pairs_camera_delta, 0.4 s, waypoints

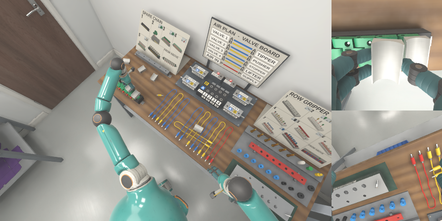R 252 335 733, 6 36 93, -51 -79 34, 126, tips 0 -75 146, 12 74 147, -12 74 147. L -241 -159 1067, 6 37 93, 71 64 -30, 32, tips 0 25 145, 12 -24 146, -12 -24 146. Base. Camera 1905, -6 -36 -93

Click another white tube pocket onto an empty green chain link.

R: position x=+0 y=+0 z=+0 | L: position x=-25 y=-5 z=+22 rotation rx=+0.0 ry=-2.5 rz=-4.9 grip=-15 thumb thumb_x=+0 thumb_y=-13 thumb_z=-4 index index_x=+0 index_y=+9 index_z=-2 middle middle_x=+0 middle_y=+9 middle_z=-2 | base forward=+0 left=+0 turn_left=+0.0
